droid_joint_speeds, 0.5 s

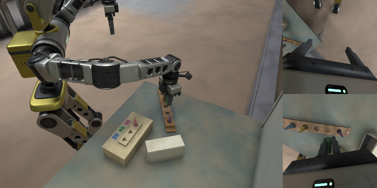R joints 103 40 -117 73 -75 75 15, 542 -280 109, 0 0 -100, 25 -97 0, 14. L joints 127 32 -90 108 -54 98 -101, 330 89 343, 0 0 -100, 0 100 0, 110. Torso joints 406. Base. Camera 306 -907 728, 13 75 -65, 98 -19 -2

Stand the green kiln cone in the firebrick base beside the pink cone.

[0.37, 0.68, -0.08, 0.82, -0.15, 0.17, -0.35, 0.93, 0.00, 0.00, 0.00, 0.00, 0.00, 0.00, 0.00, 0.00, -0.001, 0.000, 0.000, 0.000]
